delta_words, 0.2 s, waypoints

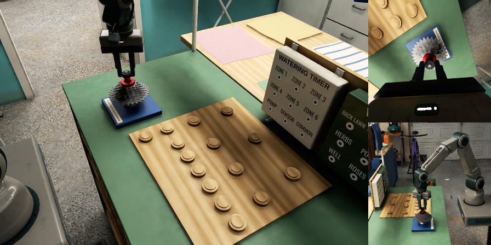R -164 458 726, 0 100 0, -100 0 -9, 27. Base. Camera 1461, 1 67 74, 100 -1 0

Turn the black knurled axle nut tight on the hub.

R right 1 down 1 away 1 cw 30 close 27 B500500500
